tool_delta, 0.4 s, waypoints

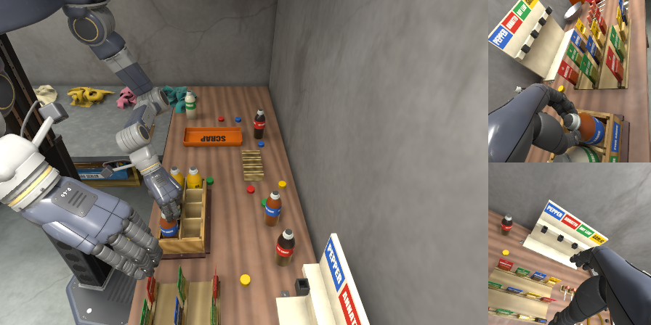R -173 385 239, 0 100 0, 99 0 -14, 96, tips 15 -12 123, 21 106 124, 4 106 125, -13 107 122, -28 104 102. L -199 681 540, 7 100 0, -69 5 72, 21, tips 14 -28 124, 24 -65 126, 6 -63 125, -10 -43 56, -22 -41 51. Base. Camera 834, 2 66 75, 100 -4 0

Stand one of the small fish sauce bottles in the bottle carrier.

R500500500500500500500 L500500507500500500510t500505500i500495500m500495500r500500500l501501501
